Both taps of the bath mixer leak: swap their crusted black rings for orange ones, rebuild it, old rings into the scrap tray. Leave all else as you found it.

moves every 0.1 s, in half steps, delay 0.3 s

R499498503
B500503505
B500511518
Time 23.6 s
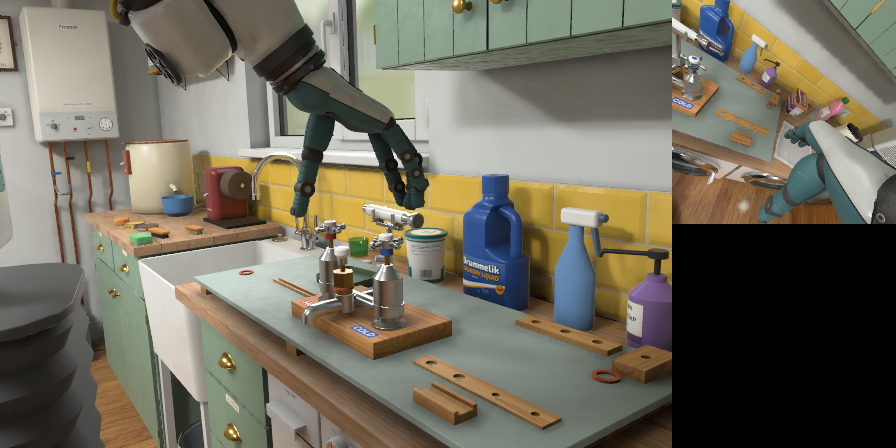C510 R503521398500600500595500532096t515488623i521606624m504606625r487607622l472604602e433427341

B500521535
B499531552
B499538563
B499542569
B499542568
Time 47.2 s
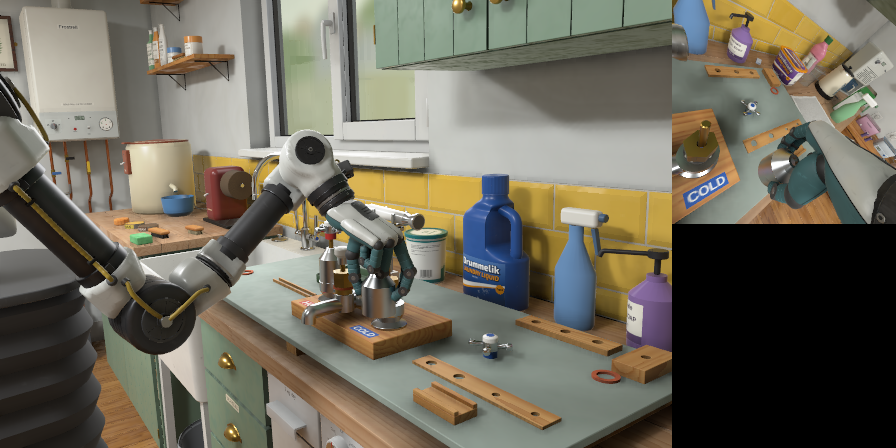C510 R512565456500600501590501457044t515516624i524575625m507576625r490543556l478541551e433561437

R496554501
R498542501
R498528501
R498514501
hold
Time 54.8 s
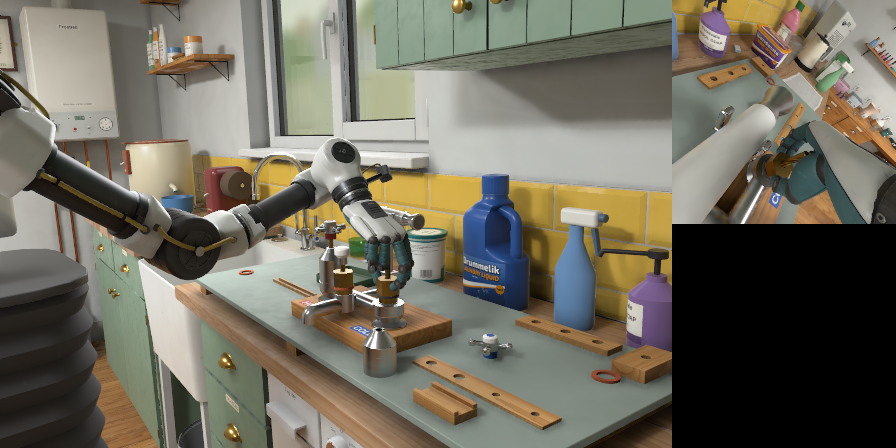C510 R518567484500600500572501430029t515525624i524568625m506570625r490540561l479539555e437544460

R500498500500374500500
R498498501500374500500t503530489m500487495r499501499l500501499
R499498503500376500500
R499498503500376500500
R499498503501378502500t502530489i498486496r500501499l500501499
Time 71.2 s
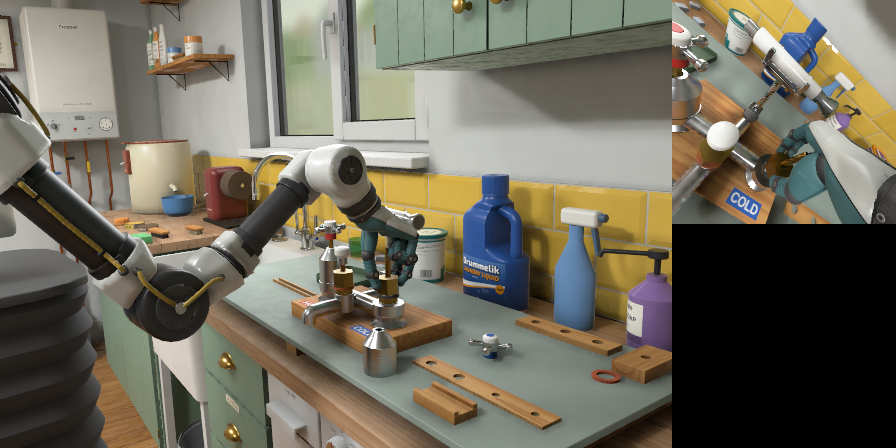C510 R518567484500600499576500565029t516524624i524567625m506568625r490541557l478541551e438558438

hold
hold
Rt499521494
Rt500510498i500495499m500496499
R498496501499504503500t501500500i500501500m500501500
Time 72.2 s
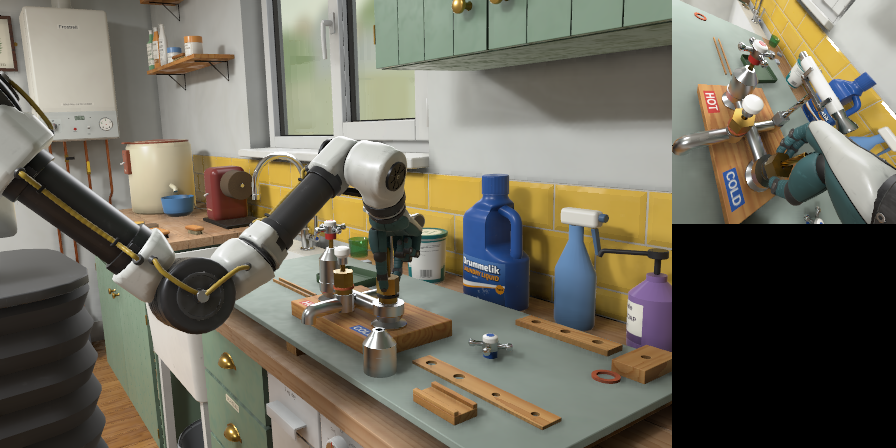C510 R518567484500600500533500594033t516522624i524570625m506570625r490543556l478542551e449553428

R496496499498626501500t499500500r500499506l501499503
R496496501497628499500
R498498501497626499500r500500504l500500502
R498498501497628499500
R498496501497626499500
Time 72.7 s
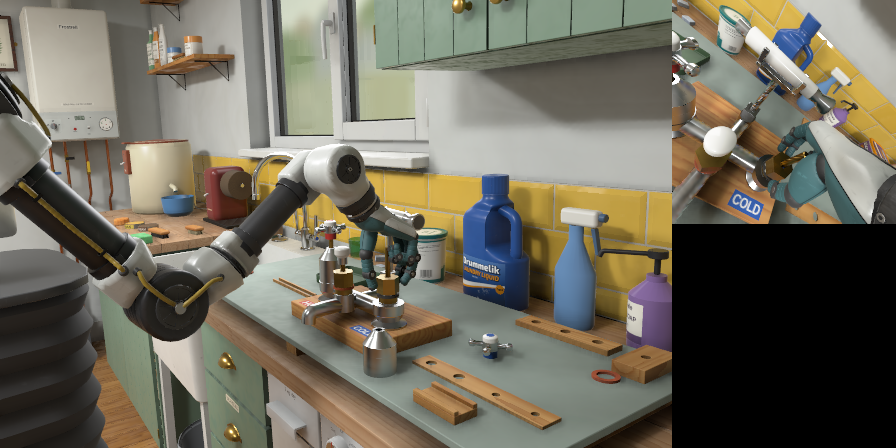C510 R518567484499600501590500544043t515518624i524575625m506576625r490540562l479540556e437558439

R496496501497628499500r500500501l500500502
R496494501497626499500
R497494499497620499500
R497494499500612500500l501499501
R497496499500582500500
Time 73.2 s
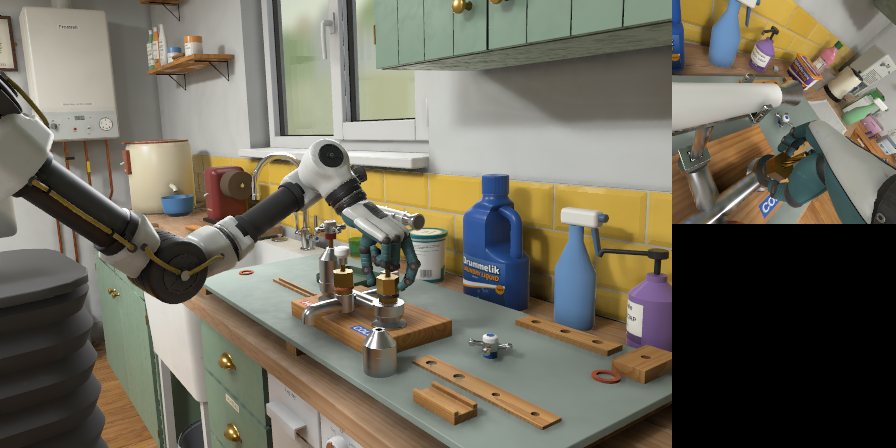C510 R518567484500600500584500445043t515518624i524575625m506576625r490540566l478540558e433550456

R497494499500544500500
hold
hold
hold
Rt500507500i500493500m500493500
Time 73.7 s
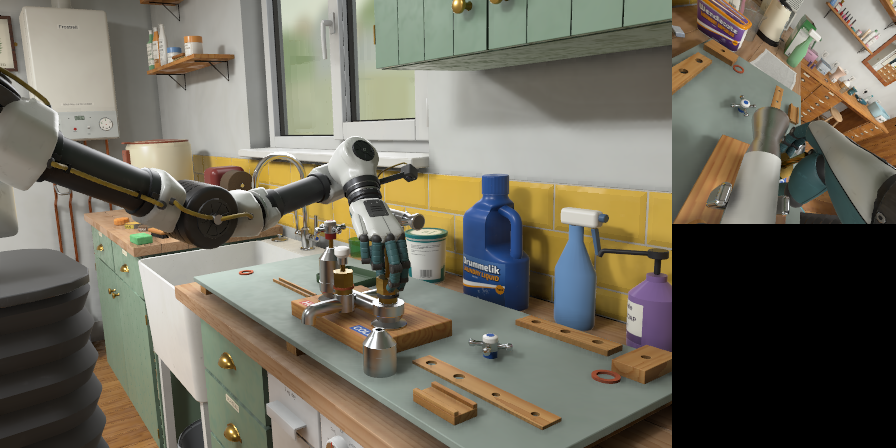C510 R518567484500600500531500405043t515518624i524575625m506576625r490540566l479539560e444532464

Rt500503500i500499500m500498500
Rt501511498i499495499m500495498r500500498l500500498
Rt500504500i500495500m500495500r499500500l499500500
Rt500499500i500496500m500496500r500500501l500500501
Ri500502501m500500501r500500501l500500501
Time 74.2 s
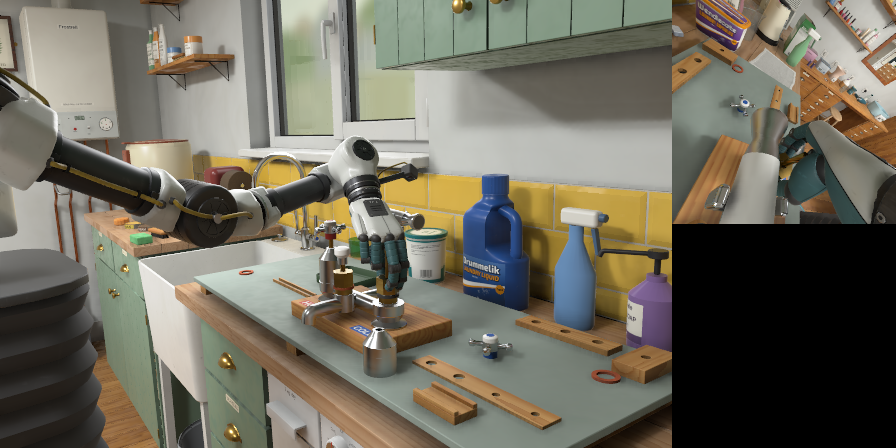C510 R518567484500600500532500405035t515522624i524572625m506572625r490540566l479539560e444532464

Rt501508498i499498499m500498499r500500499l501500499
Rt501518496i499493498m500494497r500500497l501500497
R496498501500490500500t502523494i499489497m500491496
R496496499500458500500t501521494r500500497l501500497
R496496499500422500500t501521494i499490498m500490497r500500497
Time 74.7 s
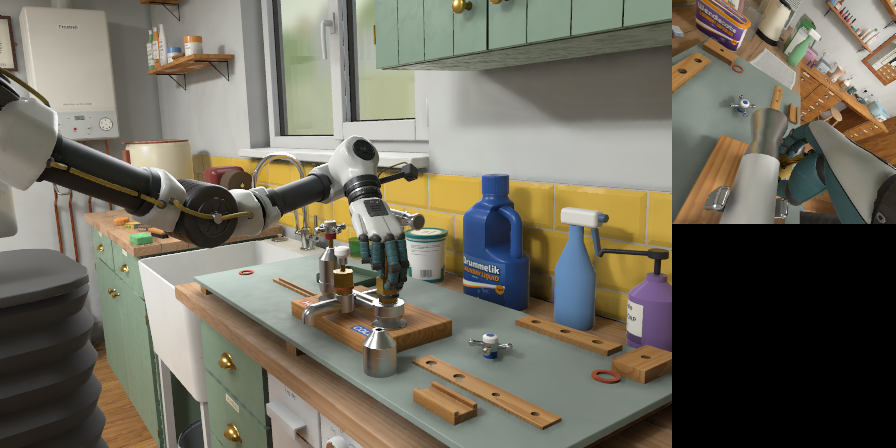C510 R518567484500600500532500405031t516523624i523570625m506569625r490540565l479539559e444532464

R497496499499394498500r500500497l500500498
R497496499499380498500r500500497l500500498
R497496499499374498500r500500497l500500498
R497498499500374500500
R497498499500374500500r500501498l500501498
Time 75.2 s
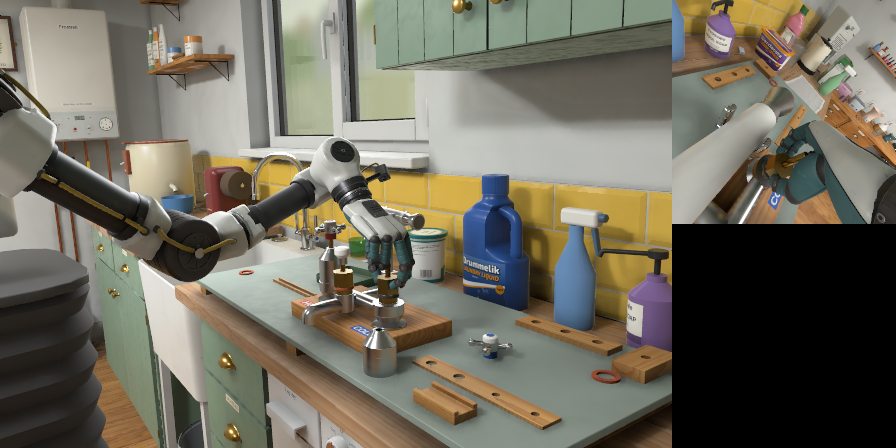C510 R518567484500600500575500434028t516525624i524568625m506568625r490540561l479539555e438543460

R497498499500374500500
R497496499500374500500
R500498500500376500500r499501499l500501499
R500498500502376499500
R498498501503376501500
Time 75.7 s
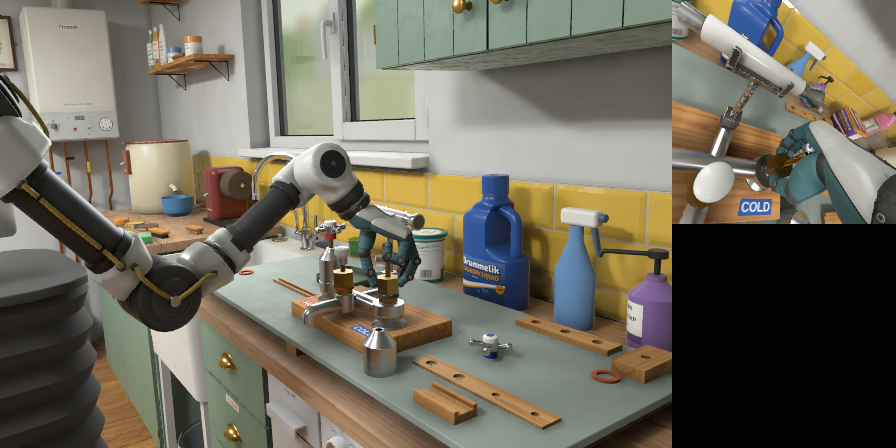C510 R518567484500600500595500530028t517525624i524568625m506568625r491540558l479540552e433557446

R498496501503402501500t499522494r500501499l500501499
R500496500501444502500
hold
hold
Rt499521494m499491497r500501500
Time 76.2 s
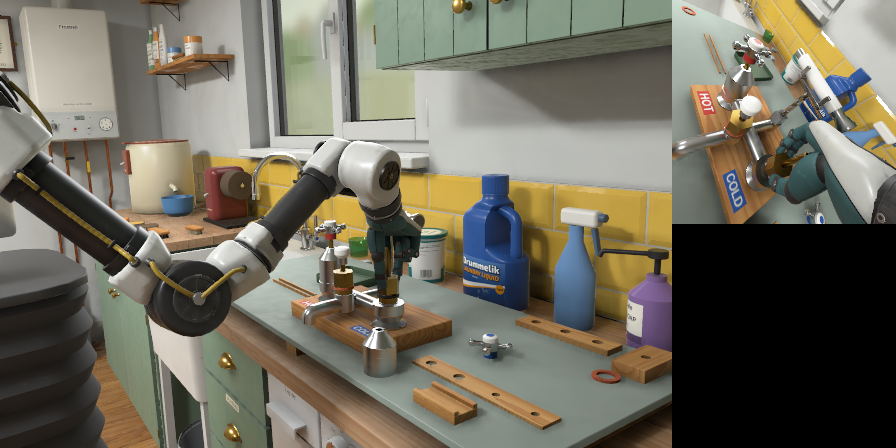C510 R518567484501600500534499594028t517525624i524568625m506568625r490542556l478542551e448554429

R498498501501504502500t499510498i499496499m500496499
R498498501501506502500t500499500i500501500m501500500r500499500
R498496501500506500500t500498500i500502500m500502500r500499500
R498496501500512500500t500496500i500504500m500504500
R498498501500550500500t500495500i500506500m500506500r500499502l500499502
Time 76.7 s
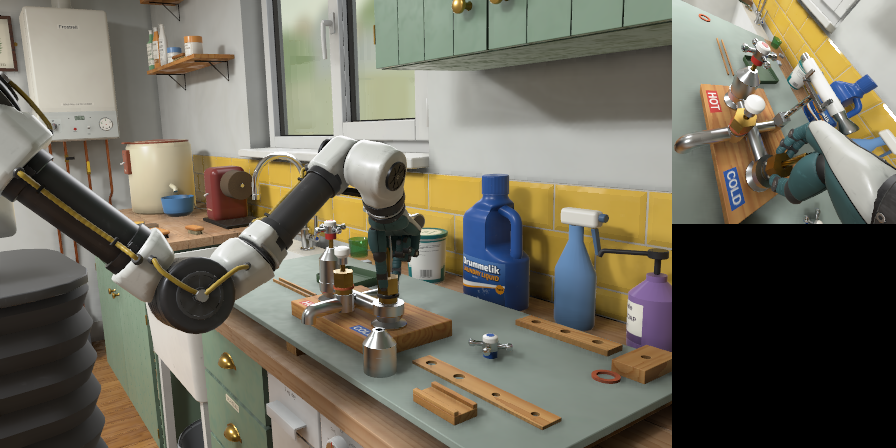C510 R518567484500600501531499595029t516525624i524568625m506568625r490543556l478542551e449553428

R497498499499592503500t499495500r500499503l500499503
R494496502500618500500t499497500m500503500r500499507l501497504
R494494502500626500500t499499500i499501500l501498505
R494496502499628498500r500500504l500500503
R496498501498628501500r500500503l500500503
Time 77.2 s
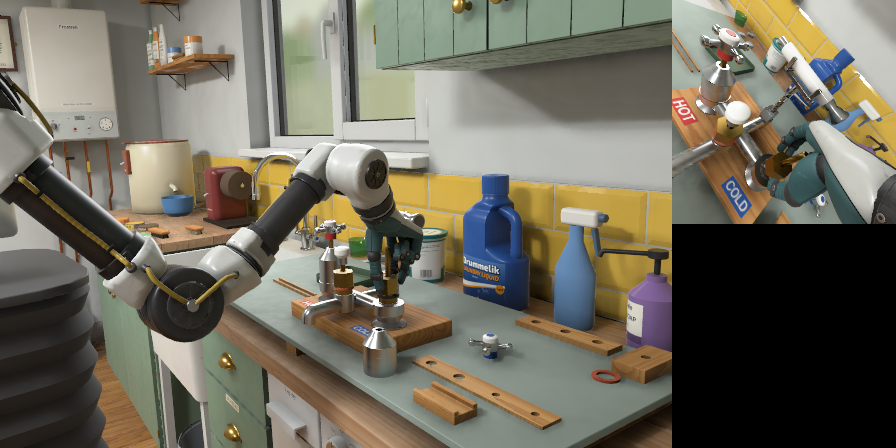C510 R519567484499600500565500576041t516518624i524575625m507575625r490540559l478541553e444556431

R498498501498626501500
R499496503497626499500r500500502l501499502
R498496501497628499500
R496494501497626499500l500500501
R498494501497618499500
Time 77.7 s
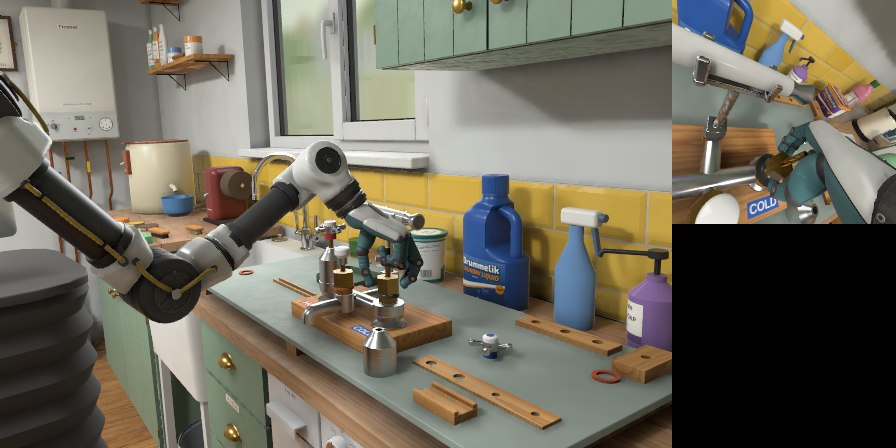C510 R518567484499600501599501484042t515518624i523576625m506575625r490540565l478539558e432555450

R498494501500610500500
R497494499500580500500
R497494497500544500500
hold
hold
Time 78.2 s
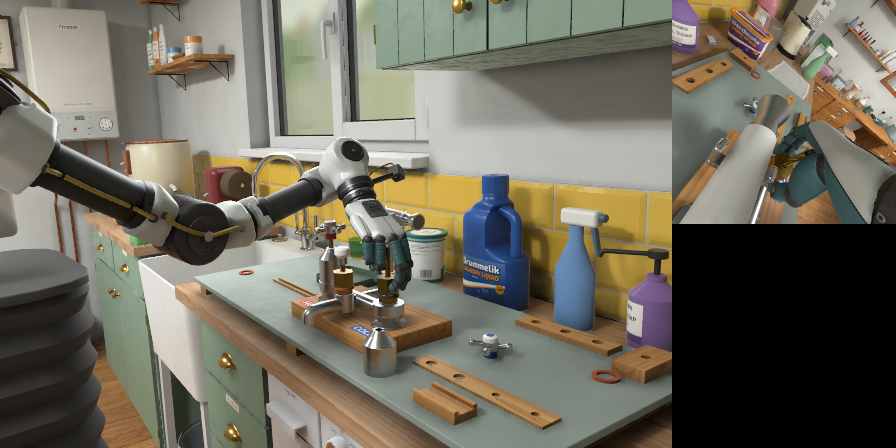C510 R518567484500600500542500409042t515518624i523576625m506575625r490540566l478539559e441537463

R496496501
Rt500507500i500493500m500495500
Rt500510500i500490500
Rt500505500i500495500m500495500
Rt500499500i500495500m500495500
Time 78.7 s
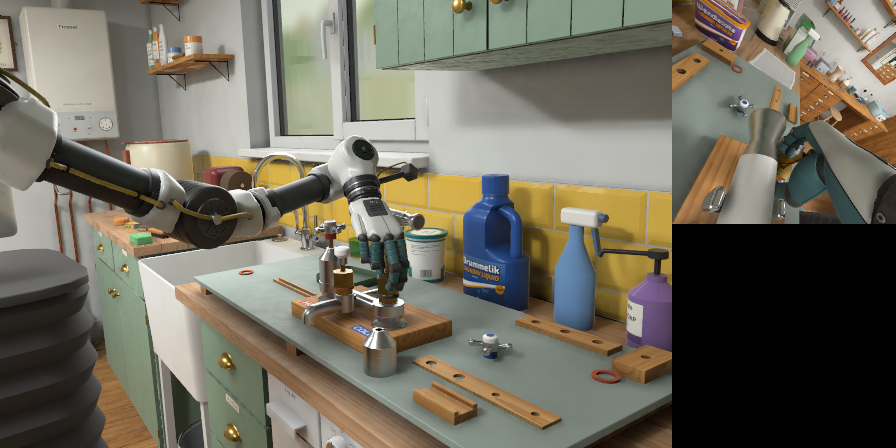C510 R518567484500600500531500405042t515518624i523575625m506575625r490540566l478539559e444532464

Rt500505499i500497499m500498499
Rt501514497i499493498m500495498r500500498l501501498
Rt502523494i499490497m499492497r500500497
Rt502524493i499489497m499491497l501501497
R496496501500490500500i499488497m499490497r500500497
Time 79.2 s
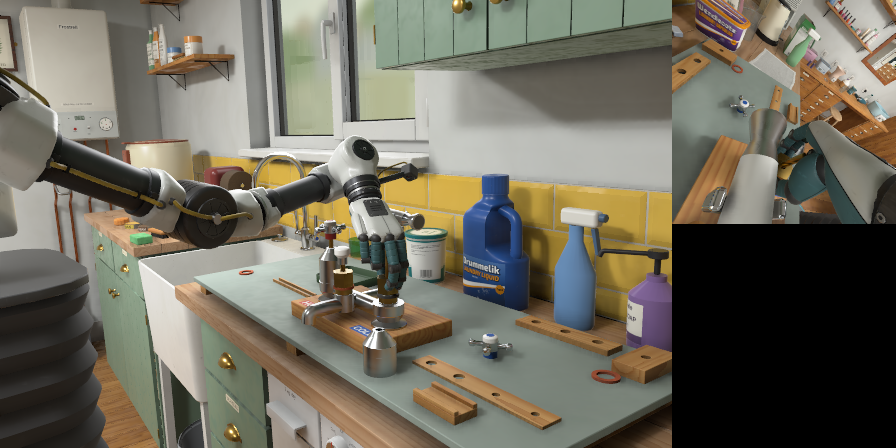C510 R518567484500600500532500405031t515523624i524568625m507570625r490540566l478539559e444532464

R496496499500458500500r500500497l500500498
R496496499500422500500m500489497r500500497l500500498
R496496499499396498500r500500497l500500498
R496496499499380498500
R496496501500374500500r500501497l500501498
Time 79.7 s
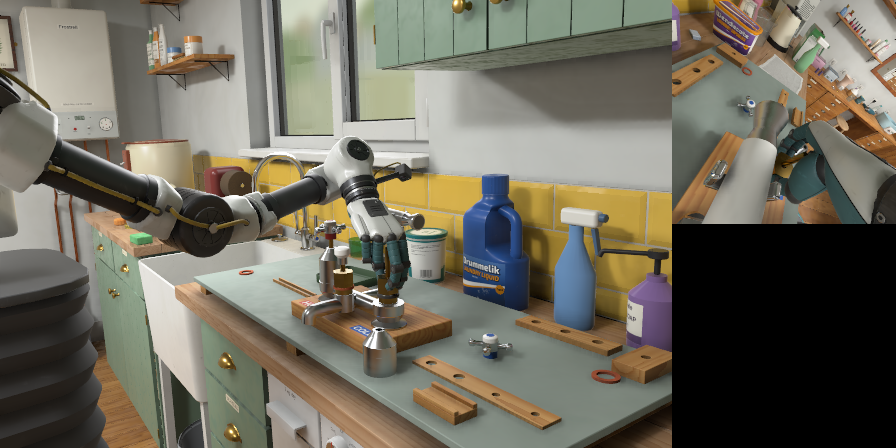C510 R518567484500600500546500411029t515525624i524568625m506570625r490540561l479540555e443535463

R498496501500374500500
R498496501500374500500
R497496499500372500500m500490496r499501499l500501498
R498496501500374500500
R496496501502374499500
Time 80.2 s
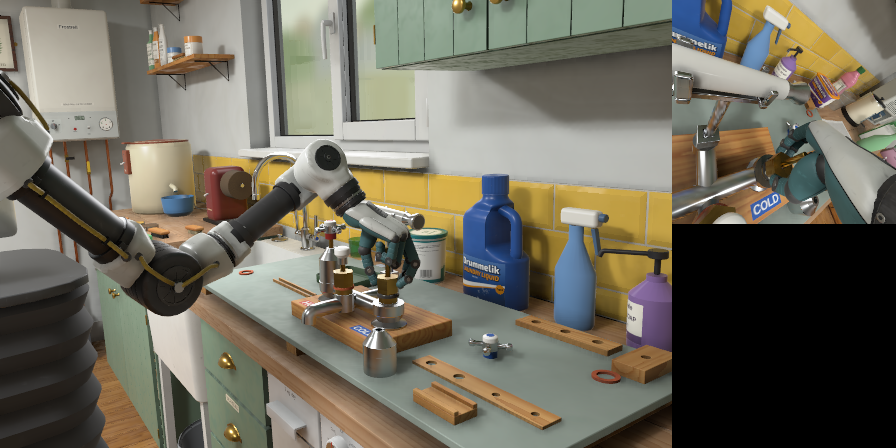C510 R518567484500600500599500489028t516525624i524568625m506569625r491541557l479541552e432553453

R496496501502376499500r500501499
R496498499501374502500
R496496499501402502500
R496496499501446502500
hold
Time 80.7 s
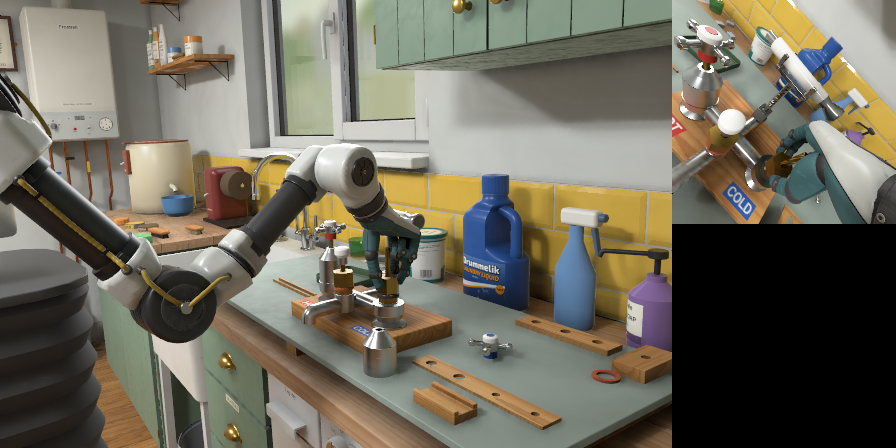C510 R518567484501600500561499579028t516525624i524568625m507569625r490542556l478542551e441557434

hold
Rt501521494r500501500
R497496499500502500500t500510498i499494499m500495499
R497496499500504500500t501500500i500501500m500501500r500499500
R497496499500506500500t500498500i500502500m500502500r500499500
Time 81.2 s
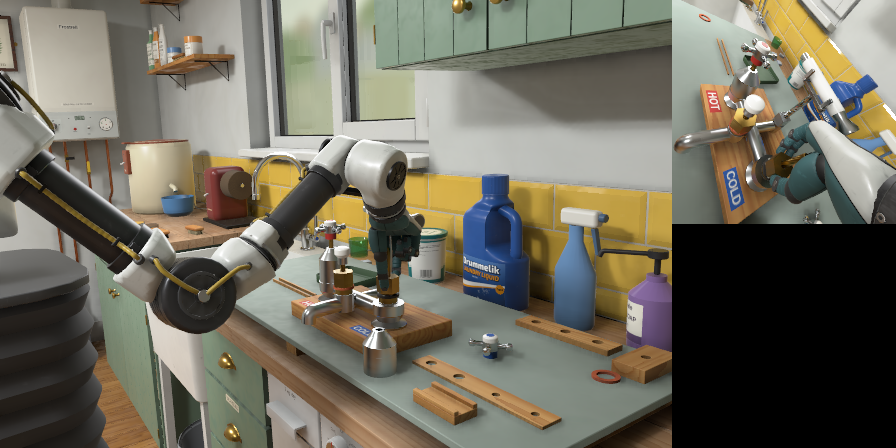C510 R518567484500600500530500595028t516525624i524568625m507569625r490542556l478542551e449552428

R498496501500514500500t500496500i500504500m500504500
R498496501500550500500t500494500i500506500m500505500r500499502l500499502
R496498501500590500500m500505500r500499504l500499503
R494498502500618500500t500497500i500503500m500501500l501498506
R494496502500624500500r500499506l500499504
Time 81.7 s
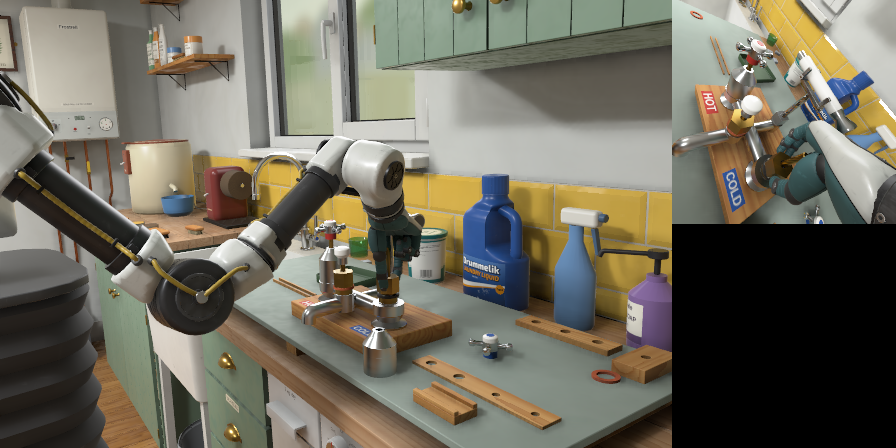C510 R518566484500600500537499593035t516522624i524572626m507573625r490542556l478542551e449553428

R496494501498628501500l500500502
R498496501498626501500r500500504l500500502
R498496501497628499500r500500502
R499496503497626499500r500500502
R496496501497628499500l500500502
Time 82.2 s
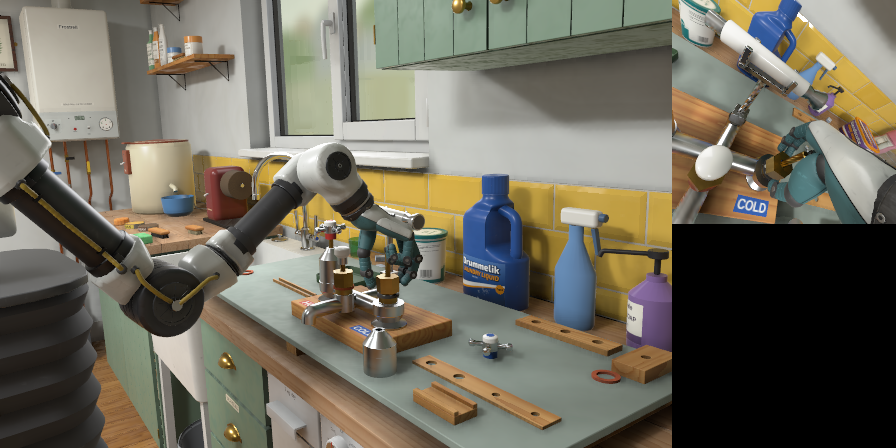C510 R518567484499600501597501524042t515518624i524576626m507575625r490540564l478540556e435558443

R498494501497624499500
R498494501497618499500
R498494501499610498500l501499501
R497496499500580500500
R497496497500544500500
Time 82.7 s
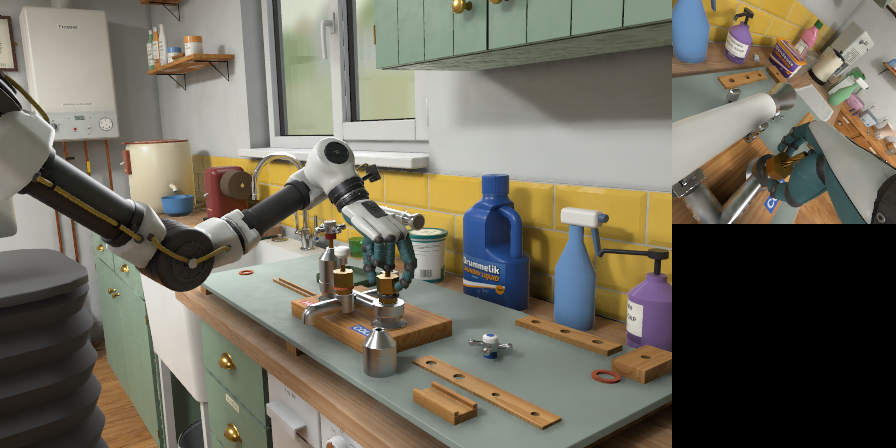C510 R518567484500600500570500429042t515518624i524576626m507575625r490540566l478540559e436546459

hold
hold
hold
R496496501t500507500i500494500m499495500
Rt500510500
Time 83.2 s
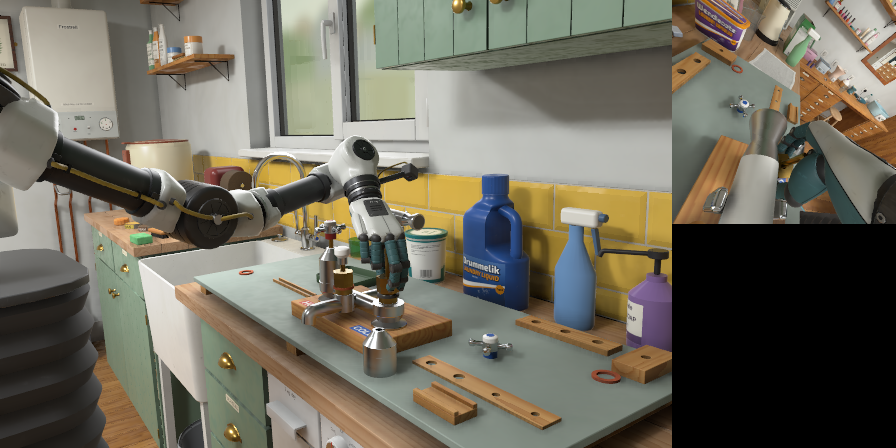C510 R518567484500600500531500405042t515518624i524576626m507575625r490540566l479539560e444532464

Rt499505500i500494500m500495500
Rt500498500i500494500m500495500
Rt500502500i500498500m500499500
Rt501512498i499496499m500497499r500500499l500500499
Rt502522494i499493497m500494497r500500497l500500497
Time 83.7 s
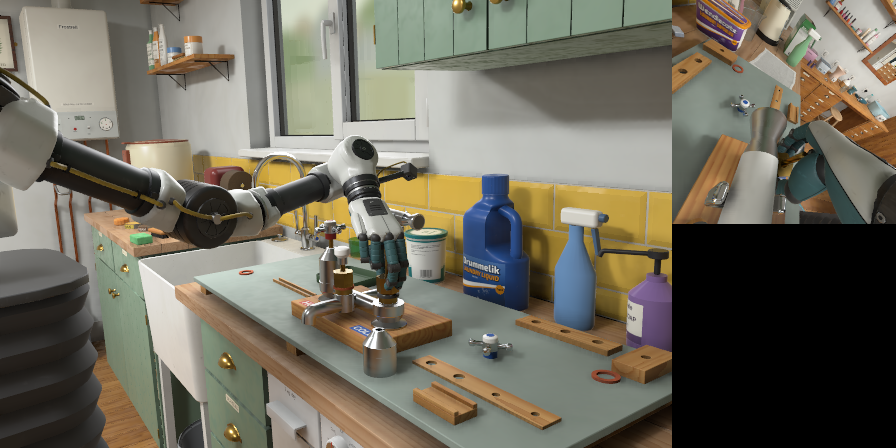C510 R518566484500600500532500405033t515522625i524570626m506570625r490540566l479539560e444532464

Rt502527492i499491497m500491496l501500497
R497496499500492500500t502525492i499490497m500491496r500500497
R497496499500458500500t502524493i498489497m500489496r500500497l501501497
R499496498499422498500
R499496498499392498500i498488497r500500497l500500498
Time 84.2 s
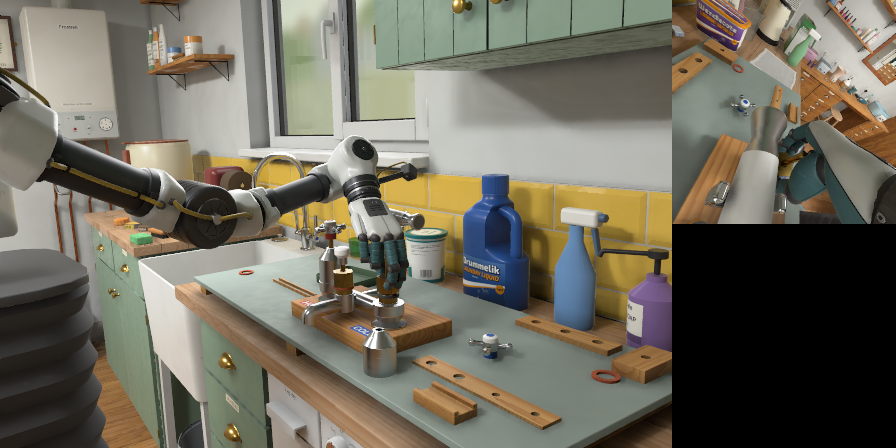C510 R518567484500600500532500405029t515524624i524568625m506569625r490540563l479539557e444532464

R497496499499380498500m500490497r500500497l500500498
R498496501500374500500
R500496500500374500500
R500496500499372498500r499501498l500501498
R498496501501372497500
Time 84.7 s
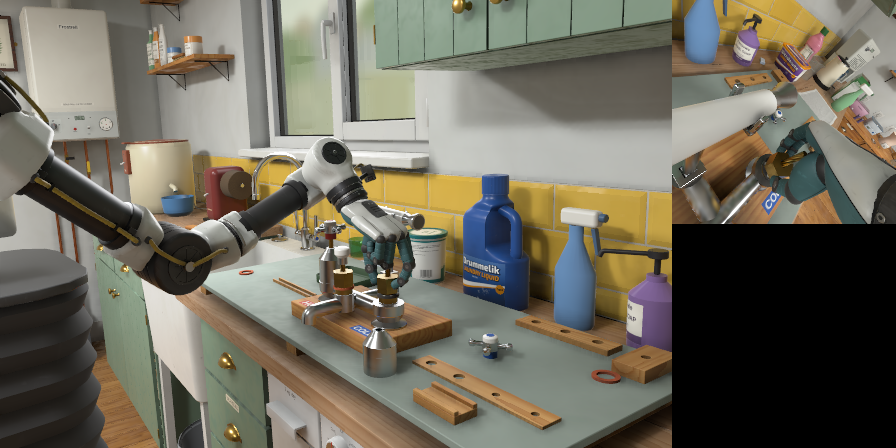C510 R518567484500600500587500450029t515524624i524568625m506568625r491540559l479539554e435547458

R498496501502374499500
R498496501500374500500i499489497r500502499l500501499
R499496503500376500500
R497496503500376500500
R496496501503402501500
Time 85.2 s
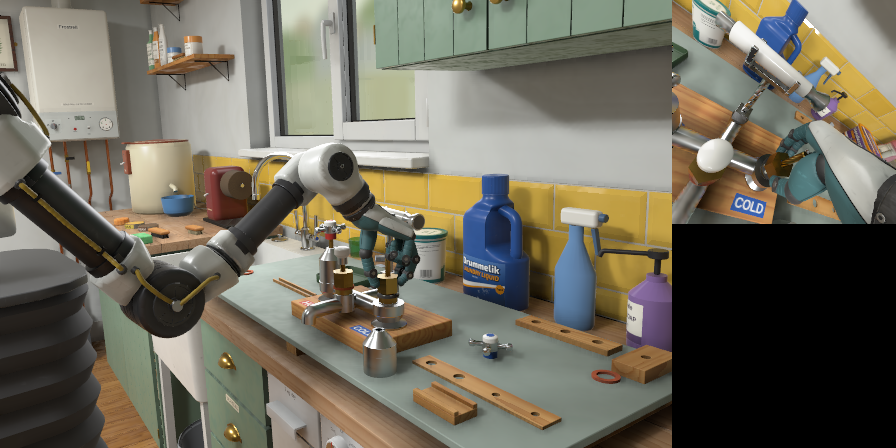C510 R518567484500600500587500549029t516524624i524568625m506567625r490541557l479541552e435558442

R496496501503446501500
hold
Rt500517495i498492498m500495498r500501499
Rt500518495m500494498
Rt500514497i499494499m500495499
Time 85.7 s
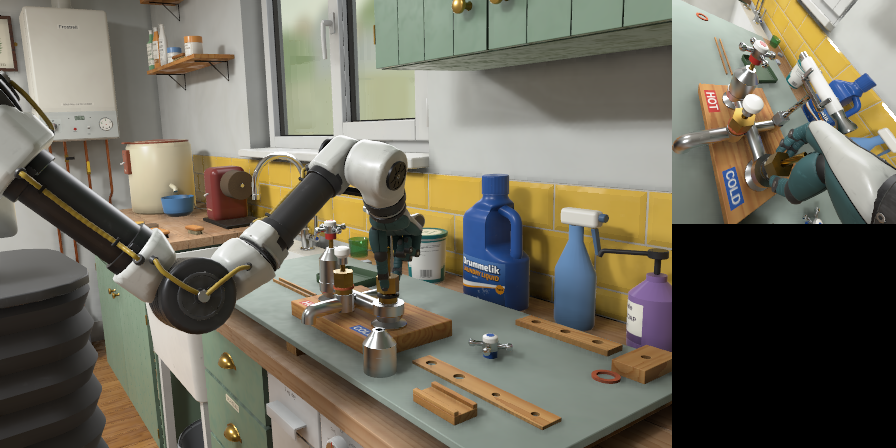C510 R518567484500600500531500595028t516524624i524568625m506567625r490542556l478541551e449553428

R496496501500502500500t501504500i500498500m500498500r500499500
R496496501500504500500t501499500i501501500m500501500
R496496501500506500500t501497500i500503500m500503500
R496496501500516500500t500496500i500505500m500505500r500500501l500500501
R496496501500554500500t500496500i500506500m500507500r500500503l500499501
R498498501498594501500i500504500m500505500r500499503l500498505
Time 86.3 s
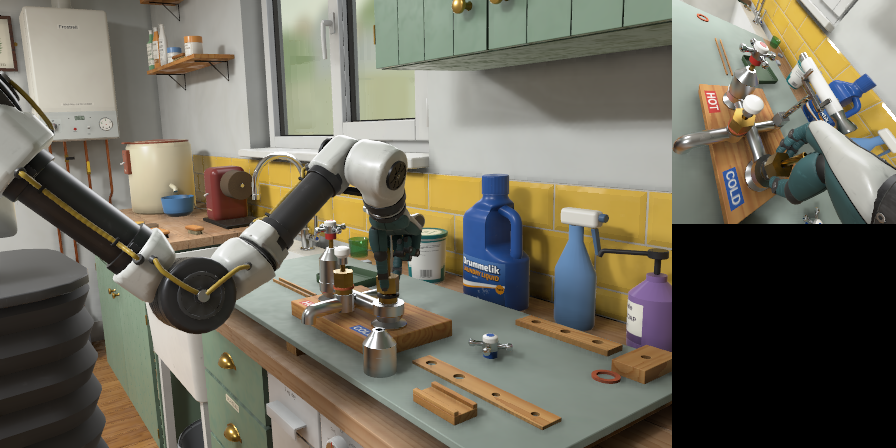C510 R518566484500600501532499595031t515522625i524569626m506568625r490542556l478541551e449553428

R496496501500618500500t500499500m500502500r500498506l500499503
R496496501500626500500r500500504l501498504
R496496499499626498500r500500503l501499504
R497498499497626499500r500500502
R498496501497626499500l500501503
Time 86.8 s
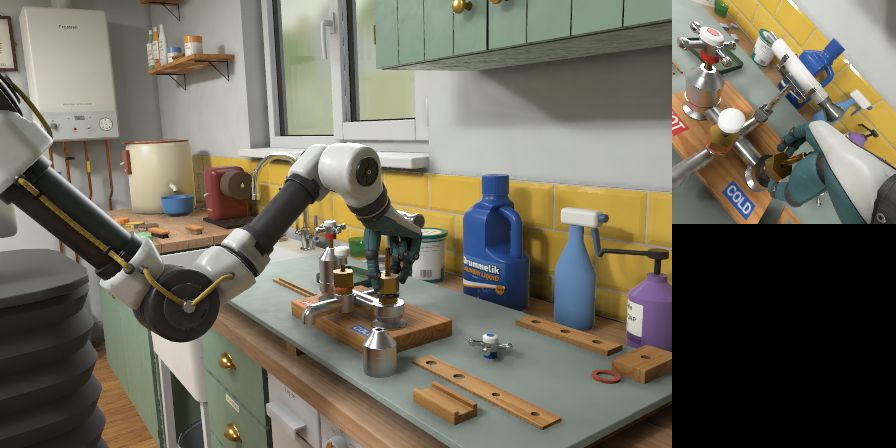C510 R518567484499600500574500567043t515518625i524575626m506576625r490541560l478540555e440557436

R498494501497626499500r500500502l500500501
R498496501498626501500r500500502l500500501
R498496501498626501500
R498494501497618499500
R498494501497610499500
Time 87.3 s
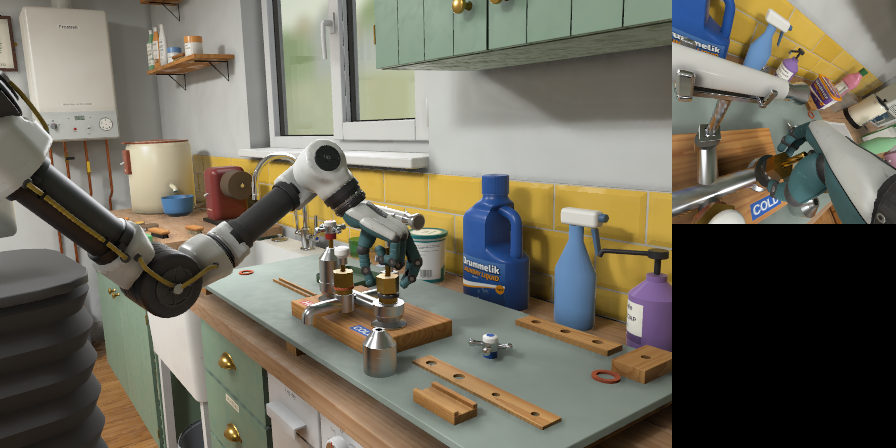C510 R518567484500600501596500472042t515518625i524575626m506575625r490540564l479539559e432552454

R497494499499578498500
R497494497500540500500
hold
hold
hold
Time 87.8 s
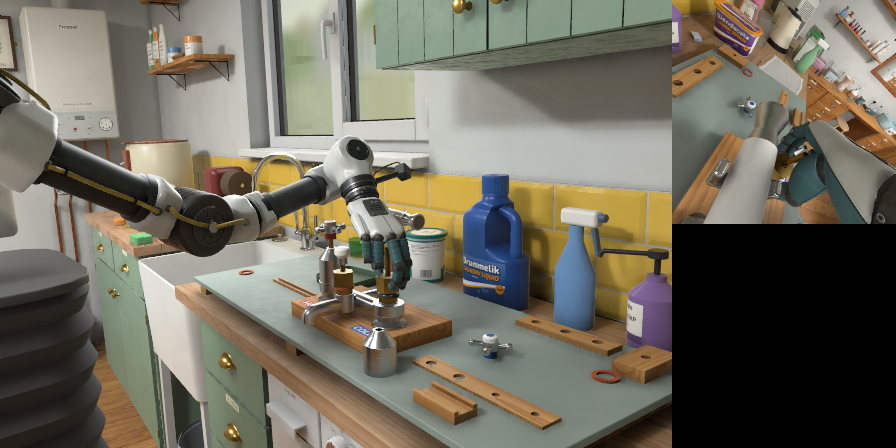C510 R519566484500600500536500407042t515518625i524575626m506575625r491540565l479539559e444533464

Rt500506500i499494500m500495500
hold
Rt500506500i500494500m500495500
Rt500505500m500495500
Rt500501500i500498500m500498500
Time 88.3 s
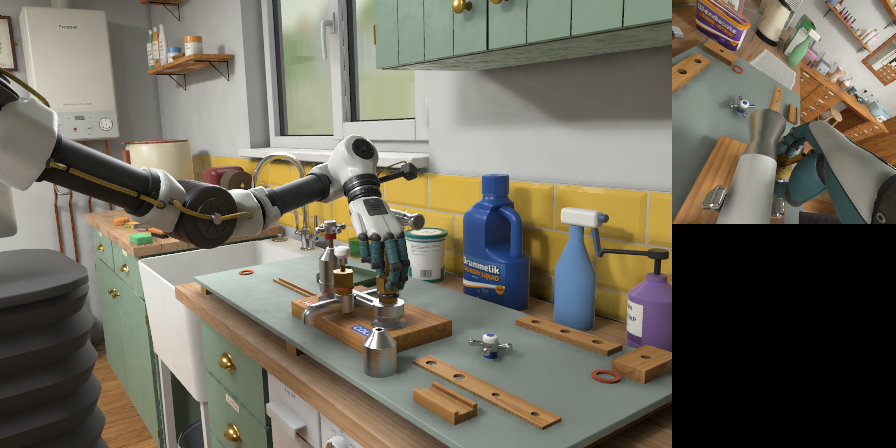C510 R518566484500600500532500405040t515519625i524574626m506574625r491540565l479539559e444532464

Rt500507498i499496499m500498499l500500499
Rt501513497i499493498m500496498r500500497l501500497
Rt501517495i499491497m500494497
R496496499500490500500t501517496l501501497
R496496499500456500500t501518495i499491498m500493498r499500497l501501497
R496496499500420500500
